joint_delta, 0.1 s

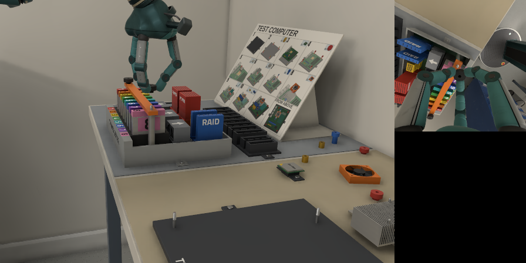R joints 23 22 87 -8 -71 -167, 513 -199 170, -2 3 -100, -81 58 3, 19, tips 0 -19 152, 15 9 152, -15 9 152. Torso joints 824. Base. Camera -35 -747 331, 75 58 -32, 62 -78 3

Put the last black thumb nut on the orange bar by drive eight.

R501498505501497499485t500516492i486487491m514487490 B501500500
